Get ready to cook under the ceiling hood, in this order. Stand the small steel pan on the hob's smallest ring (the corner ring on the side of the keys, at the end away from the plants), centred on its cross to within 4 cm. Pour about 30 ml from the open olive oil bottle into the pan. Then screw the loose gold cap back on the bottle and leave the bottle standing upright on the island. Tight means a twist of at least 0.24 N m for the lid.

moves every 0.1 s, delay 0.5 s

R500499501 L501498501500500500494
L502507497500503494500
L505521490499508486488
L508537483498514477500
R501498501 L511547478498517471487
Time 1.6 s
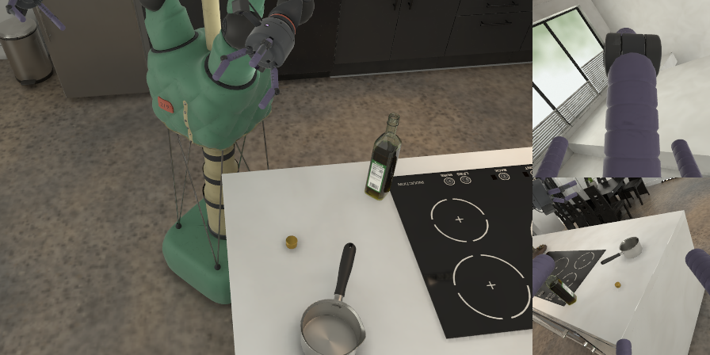C547 R375645517566516427427491432102e377602631 L490637437458515411589491456102e504598573

L512551476498519468500
L513552476498519467495
L513552476498520467500
L513553476498519467496
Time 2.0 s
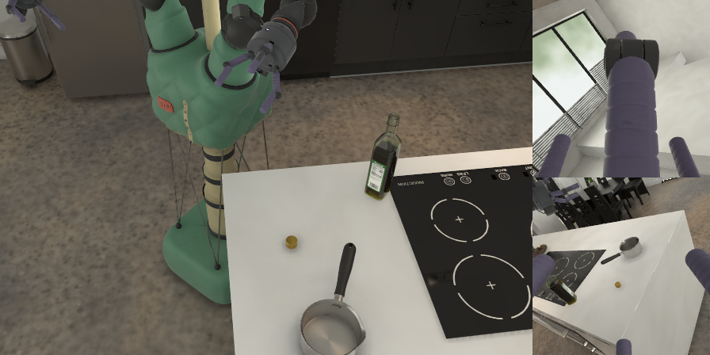C547 R375645517566516427427491432102e377602630 L490640435455518413586483452092e504598570

R500499502 L513553476498519467500
L513553476498519467496
L513552476497519467500
L513552476497519467497
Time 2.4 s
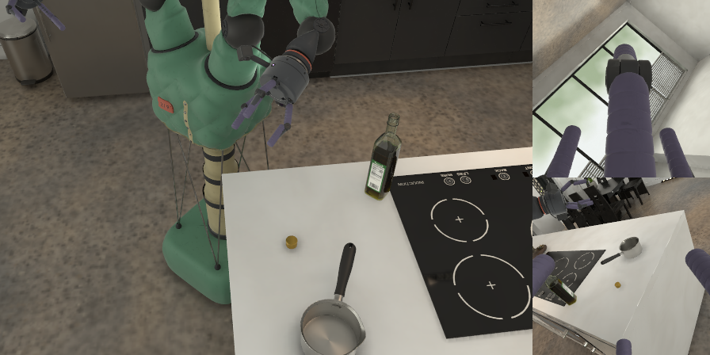C547 R375645517566516427427491432102e377602631 L494657427447533422564455437080e507601554

L513551476497519467500
L514551475498519466500
L514551475498519466497
L514551475498519466495
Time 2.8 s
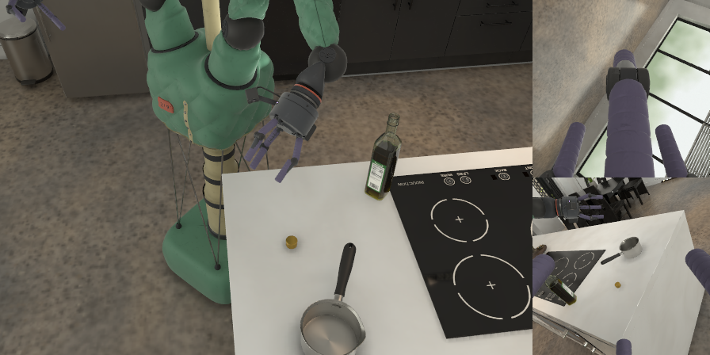C547 R375645517566516427427491432102e377602631 L498674418446552433528437428072e511606539

L514551475497519467500
L514550475497519467500
L514551475497519467500
L514550475497519466500
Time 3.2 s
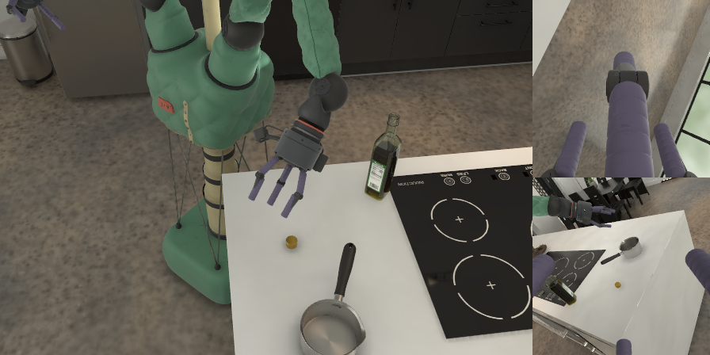C547 R375645517566516427427491432102e377602631 L502691410455569443487432428067e514613525

L514550475497519466500
L514550475497519466497
L514549475497519467500
L514549474497519467500
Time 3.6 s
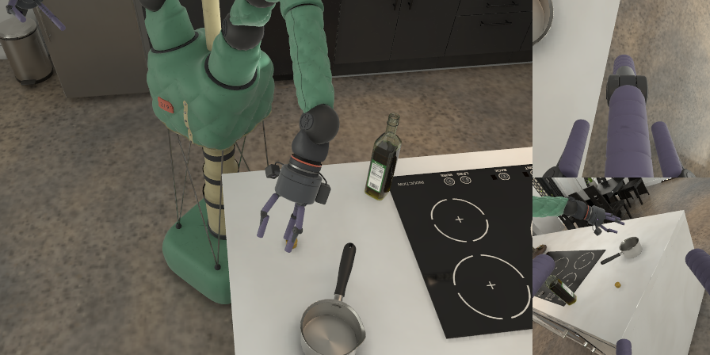C547 R375645517566516427427491432102e377602631 L507709401471581449449442437064e513622513

L513544476497517469497
L511538480497514473500
L507526486497510481500
L504513493498506489500
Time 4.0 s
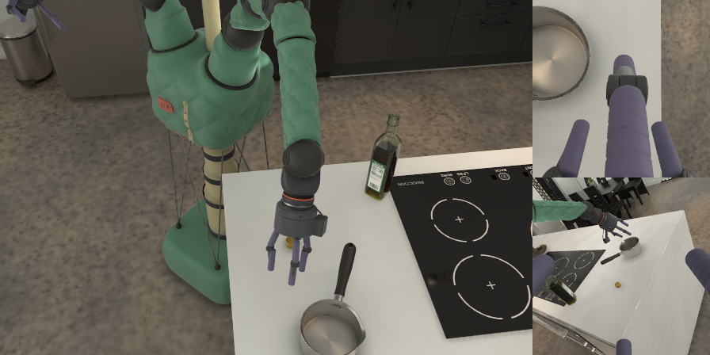C547 R375645517566516427427491432102e377602631 L512726393491587451419466453064e511632502

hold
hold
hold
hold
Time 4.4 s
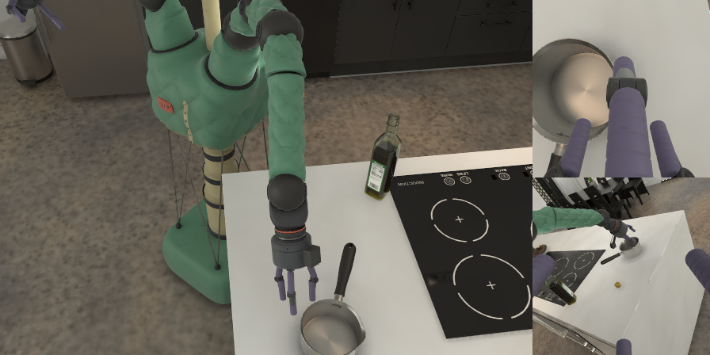C547 R375645516566516427427491432102e377602631 L516740385510585449405494471061e508644493

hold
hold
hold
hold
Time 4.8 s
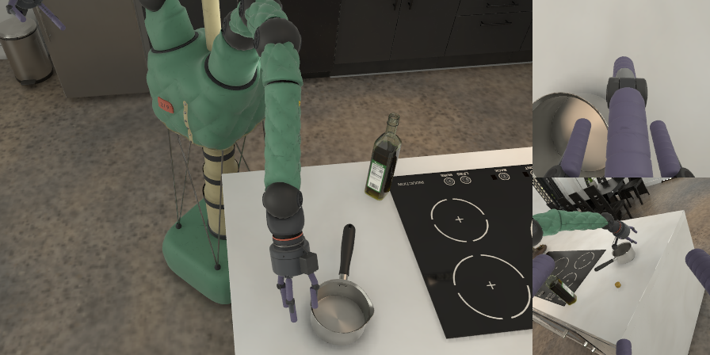C547 R375645517566516427427491432102e377602631 L517743383514584447403500474061e507647491

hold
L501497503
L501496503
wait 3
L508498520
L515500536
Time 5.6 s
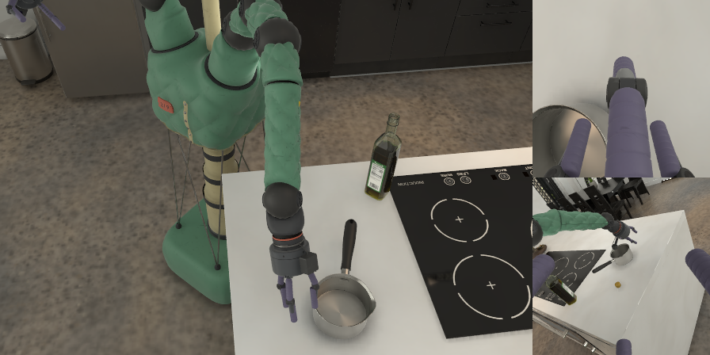C547 R375645517566516427427491432102e377602631 L517743383514584447403500474061e506647492

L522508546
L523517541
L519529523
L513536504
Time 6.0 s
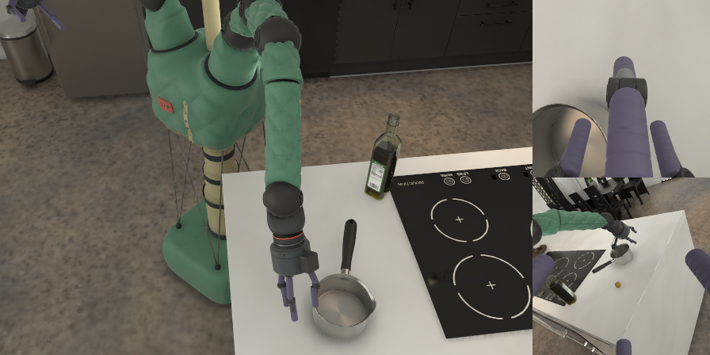C547 R375645517566516427427491432102e377602631 L517742384514584447403500474061e507647492

L509538491
L507536486
L507532487
L506528489
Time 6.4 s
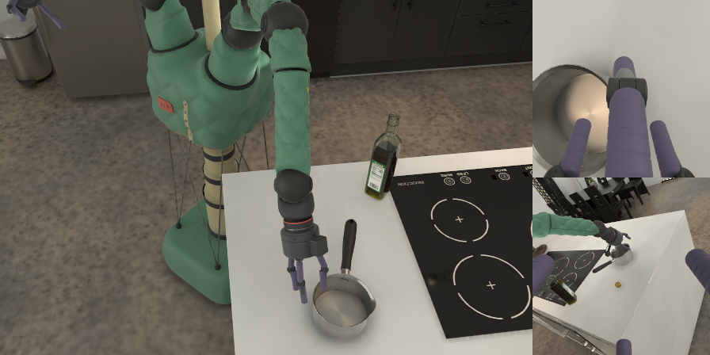C547 R375645517566516427427491432102e377602631 L524746396514584447403500474061e510642498

L504518493
L502509496
hold
L500498500500500500460
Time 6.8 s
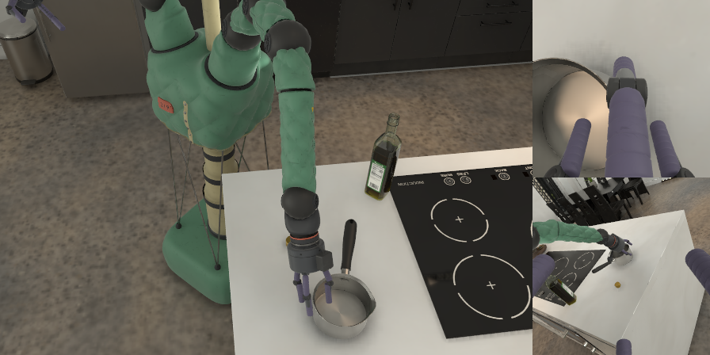C547 R375645516566516427427491432102e377602631 L527758393514584448403500474061e512650494

L500498501500500500460
L499498502500500500460
hold
hold
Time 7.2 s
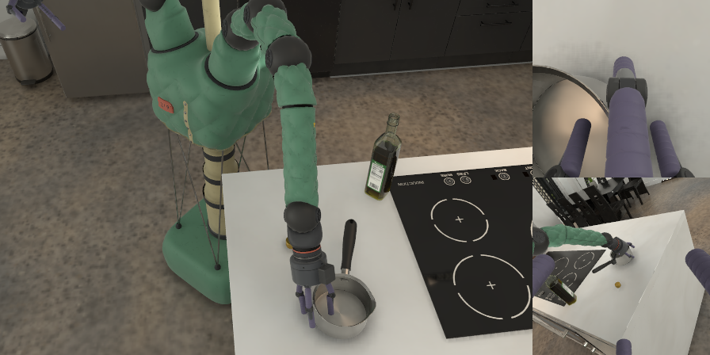C547 R375645517566516427427491432102e377602631 L528765391514584448403500474061e513658491

L500497501500500500460
L500498501500500500460
hold
hold
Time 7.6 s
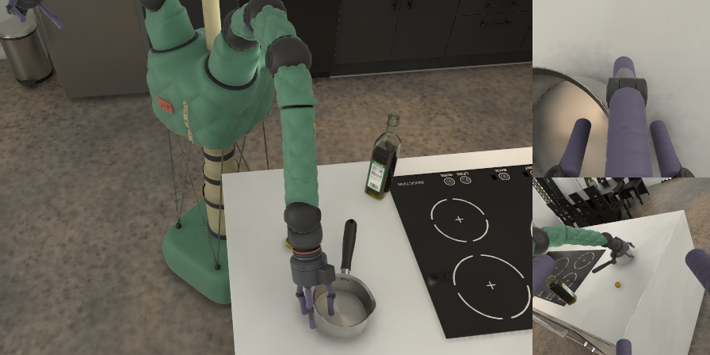C547 R375645517566516427427491432102e377602631 L528765391514584448403500474060e513658490

hold
hold
L497503502
hold
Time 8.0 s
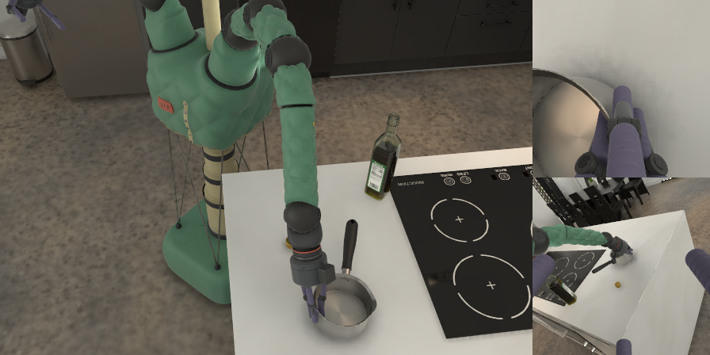C547 R375645517566516427427491432102e377602631 L528764391515584448403501474012e513658491

hold
L501484505
L507466509498502504500
L522456520498504503500
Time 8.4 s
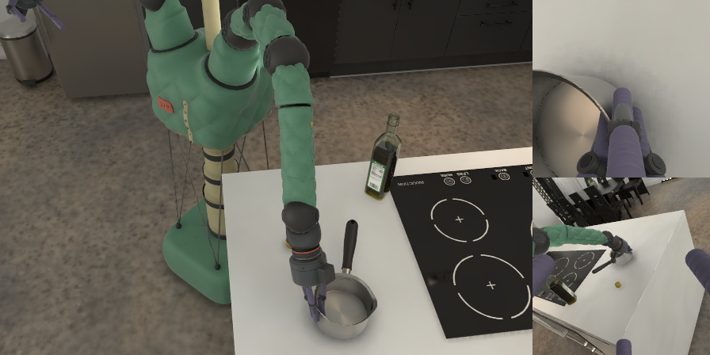C547 R375645517566516427427491432102e377602631 L529764391517584449404503473010e512659490

L538455529500505500500
L544465535500506499500
L544476534500506499500
L542484531500506499500
L542487530501506499500
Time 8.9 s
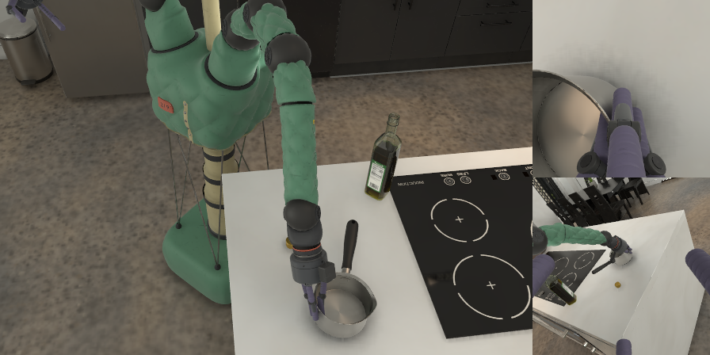C547 R375645516566516427427491432102e377602631 L529762391514584448403500474010e513655492

L542488531501506499500
L544487533500506499500
L548487537500507499500
L554486541500507498500
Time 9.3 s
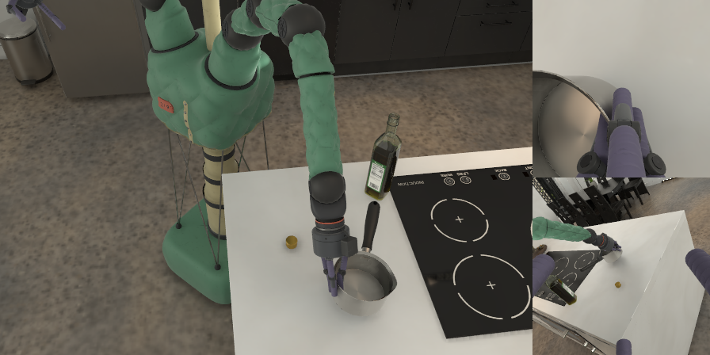C547 R375645517566516427427491432102e377602631 L540750401510584446402499480010e521642498

L558486545500508498500
L559486546500508498500
L559486547500509499500
L559486547501509499500
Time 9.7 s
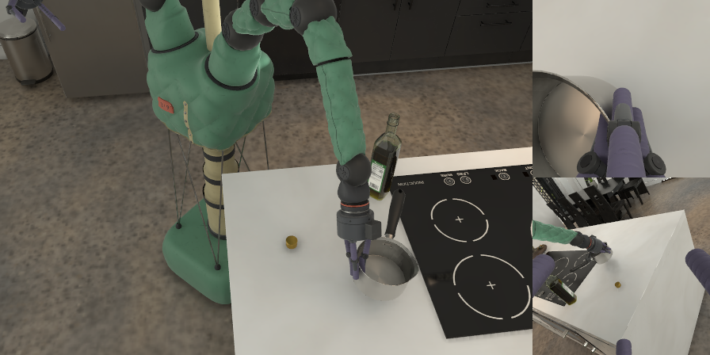C547 R375645516566516427427491432102e377602631 L553747410506584446401498486010e527638504

L559487547500508499500
L558490549500508499500
L555495551500508499500
L553499554500508498500
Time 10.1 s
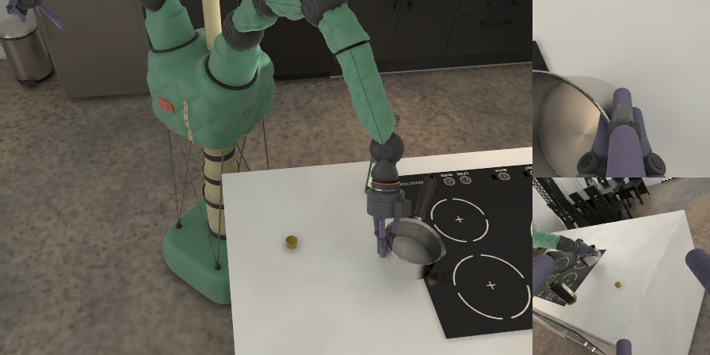C547 R375645517566516427427491432102e377602631 L571744422502584445400499494010e533637512

L550505556501508498500
L547511558500508498500
L542517556500508499500
L536522551500507499500
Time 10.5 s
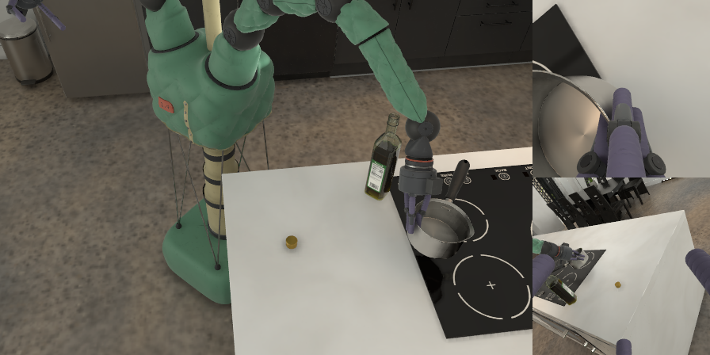C547 R375645517566516427427491432102e377602631 L590741437496584445400498504010e541638519

L527524539500505499500
L519525528
L511525518500502498500
L507526512
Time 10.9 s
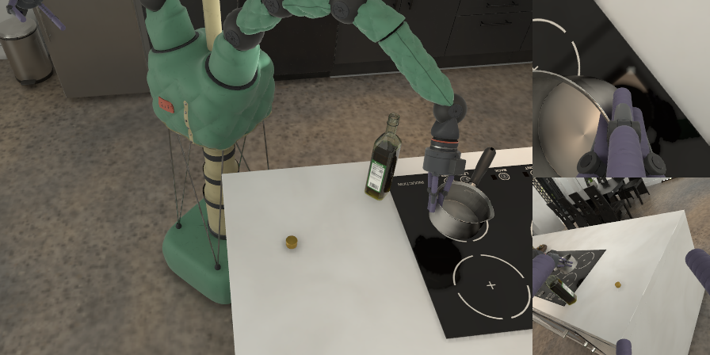C547 R375645517566516427427491432102e377602631 L607742454492584446401499514010e550643525

L504527507
L502526504
L501518503500500499500
L500508502
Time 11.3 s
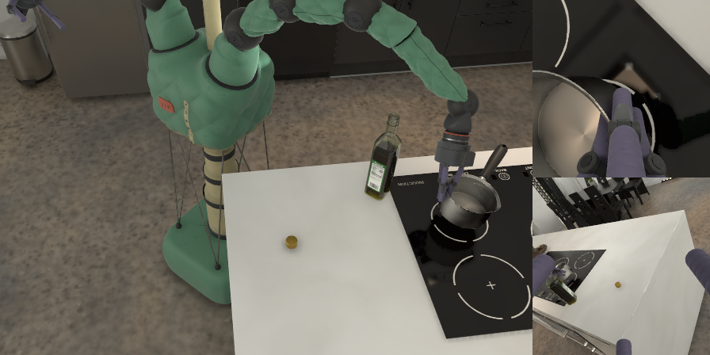C547 R376645517566516427427491432102e377602631 L617750467488584446402499520010e557651530

hold
hold
hold
hold
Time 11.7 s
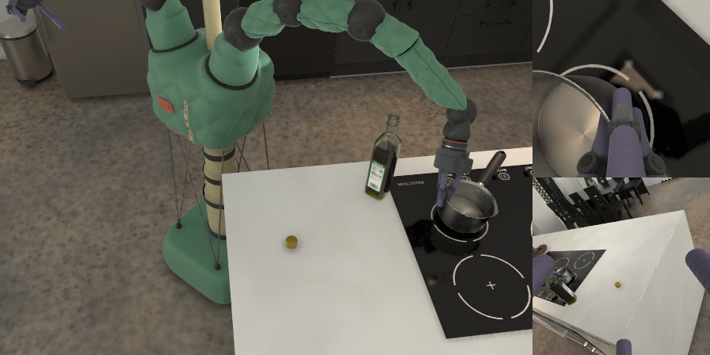C547 R375645517566516427427491432102e377602630 L619760470488584447402499522010e560658530

L498502501501500503540
L498502501501500503540
L498502501501500503540
L499500501500500502540
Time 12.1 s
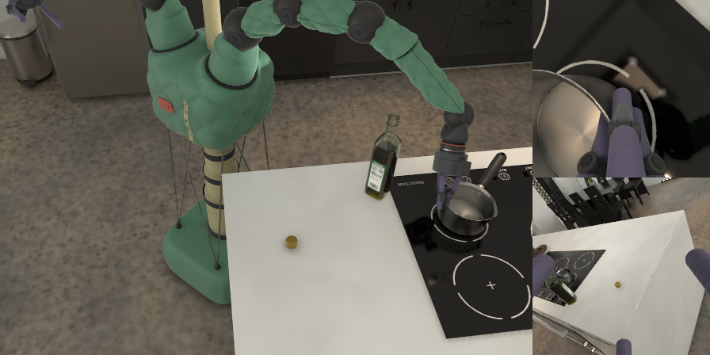C547 R375645517566516427427491432102e377602630 L619762470490584446402502522010e560659530

L500497501500500501532
hold
hold
hold
L501489506
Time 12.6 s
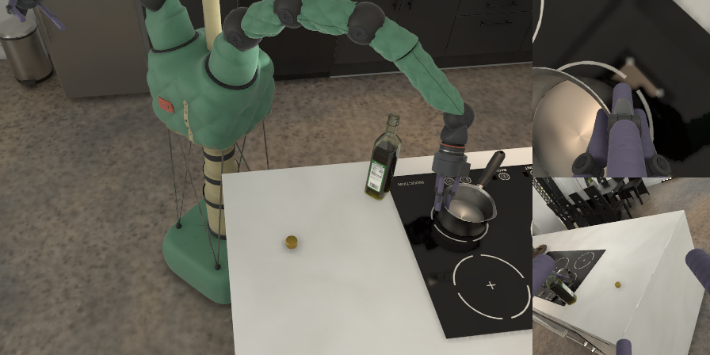C547 R375645517566516427427491432102e377602630 L619763470489584447402500522025e561660530

L503472515
L505455520499498499503
L506445520498493499500
L506445510497485499511
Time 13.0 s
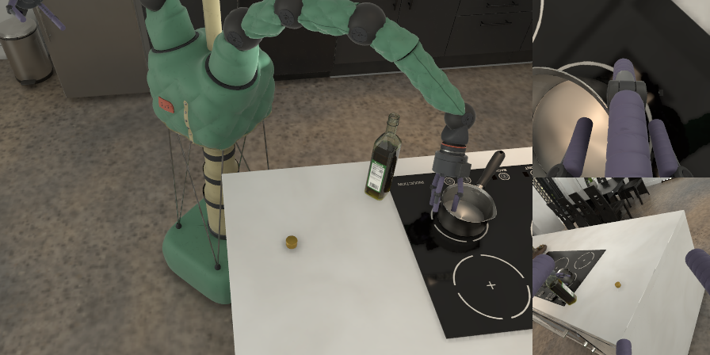C547 R375645517566516427427491432102e377602631 L619763470488584447402500522057e561660530

L506451495496476499500
L505458483494469498512
L505464475494465498500
L505466473493463498510
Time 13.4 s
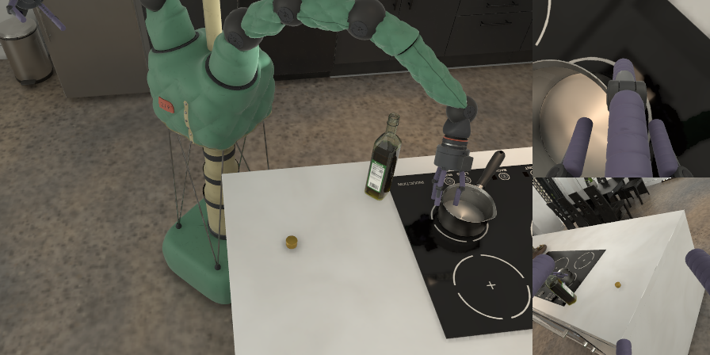C547 R376645516566516427427491432102e377602630 L619757473489584447402500521057e560655532

L505467473493462498500
L504467473493462497509
L503469474493462497500
L502473478494467497506
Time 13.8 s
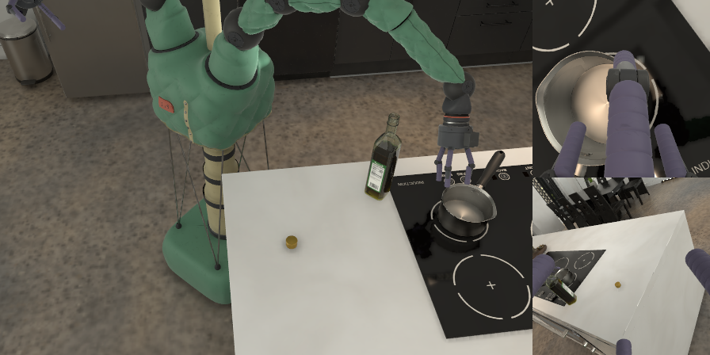C547 R375645517566516427427491432102e377602631 L621741473502582443400502499075e553641534

L500480485496476497500
L500487492497485498500
L499492496499490498500
L499494497499492499500
